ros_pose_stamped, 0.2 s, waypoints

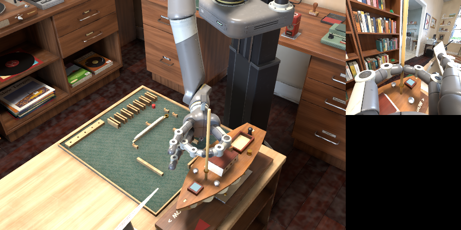R 496 561 1061, 42 91 0, 91 -42 0, 0, tips 0 -14 158, 30 95 176, 0 9 160, -30 95 177. Base. Camera 888 1158 1806, -34 -69 -64, -89 46 -2
pose: {position: {x: 0.4962, y: 0.5614, z: 1.0605}, orientation: {x: -0.597, y: -0.379, z: -0.596, w: 0.380}}
gripper: {position: 0.0000}
thumb: {thumb_x: 0.0000, thumb_y: -0.0142, thumb_z: 0.1582}
index: {index_x: 0.0303, index_y: 0.0951, index_z: 0.1759}
middle: {middle_x: 0.0000, middle_y: 0.0090, middle_z: 0.1602}
ring: {ring_x: -0.0303, ring_y: 0.0950, ring_z: 0.1765}
base: {forward: 0.0000, left: 0.0000, turn_left: 0.000}

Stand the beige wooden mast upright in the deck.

pose: {position: {x: 0.4960, y: 0.5615, z: 1.0601}, orientation: {x: -0.601, y: -0.377, z: -0.596, w: 0.376}}
gripper: {position: 0.0004}
thumb: {thumb_x: 0.0000, thumb_y: -0.0143, thumb_z: 0.1577}
index: {index_x: 0.0303, index_y: 0.0948, index_z: 0.1761}
middle: {middle_x: 0.0000, middle_y: 0.0085, middle_z: 0.1597}
ring: {ring_x: -0.0303, ring_y: 0.0949, ring_z: 0.1766}
base: {forward: 0.0009, left: 0.0001, turn_left: 0.000}
